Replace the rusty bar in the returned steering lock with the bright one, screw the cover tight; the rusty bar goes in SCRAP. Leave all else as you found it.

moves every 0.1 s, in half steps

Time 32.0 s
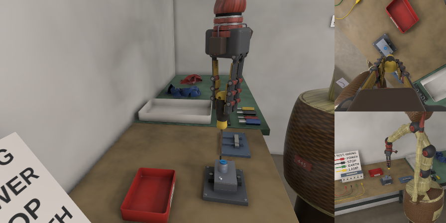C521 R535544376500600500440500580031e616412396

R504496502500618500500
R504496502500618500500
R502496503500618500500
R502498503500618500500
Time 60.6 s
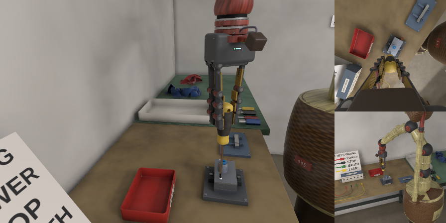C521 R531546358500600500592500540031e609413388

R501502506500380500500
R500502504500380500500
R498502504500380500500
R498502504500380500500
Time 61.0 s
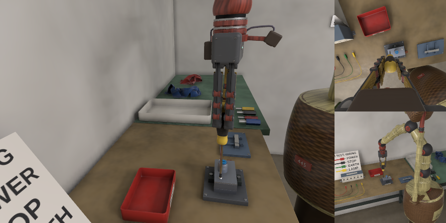C521 R531546358501600500529500596031e608413388

R499502503498380501500
R499502503498380501500
R498502501498380501500
R498502501498380501500
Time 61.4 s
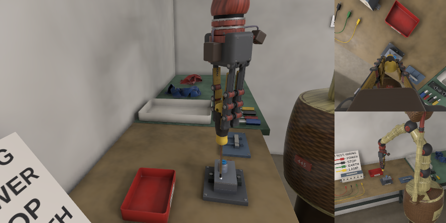C521 R531546359501600500446500584031e608413388

R500502500498380501500
R502502499497380502500
R502502499497380502500
R502502499497380502500
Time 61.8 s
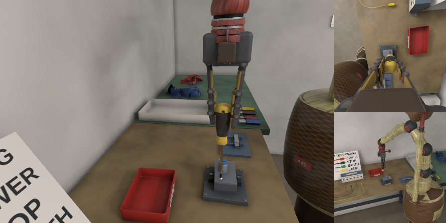C521 R530546358501600501403501524031e608414388

R502502499498380501500
R502502499498380501500
R503502498498380501500
R504502500496380500500
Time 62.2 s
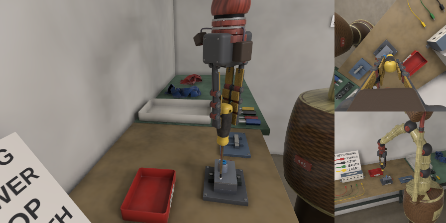C521 R530546357501600501425501433031e608414388

R504502500496380500500
R505502501497380499500
R505500501497388499500
R505494501497428499500
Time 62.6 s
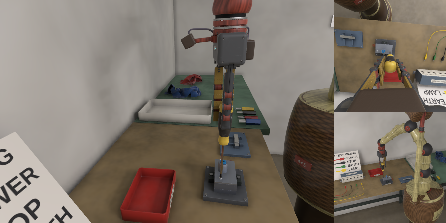C521 R531546357500600501500501400031e608413388

R504486502498478501500
R501486502498540501500
R499490503498590501500
R499496503498614501500
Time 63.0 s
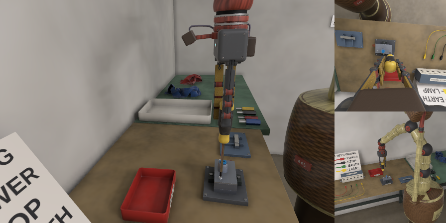C521 R531544357500600500479500402031e609413388

R499496503500618500500
R500496504500618500500
R500498504500618500500
R501498506500618500500
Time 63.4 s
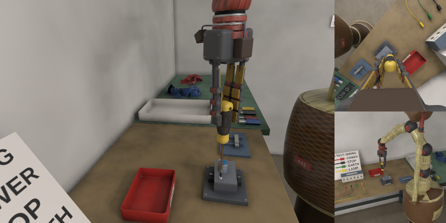C521 R530544357500600500412500452031e609413388

R501496506500616500500
R501496506500616500500
R501496506500618500500
R503496505501618502500
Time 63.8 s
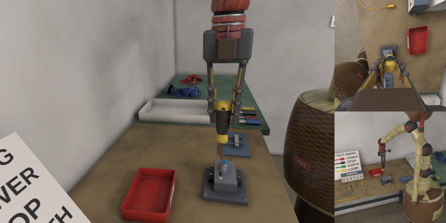C521 R530544358500600500406500535031e609413389

R502496503501618502500
R504496502500618500500
R505496504498618501500
R503496505498618501500
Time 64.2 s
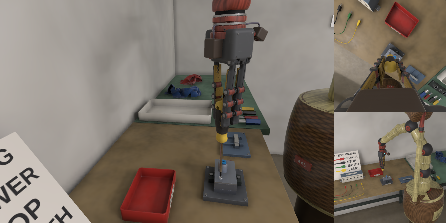C521 R531544358500600500466500594031e609413389

R505496504500618500500
R504498502500618500500
R503498501500618500500
R504496500500618500500
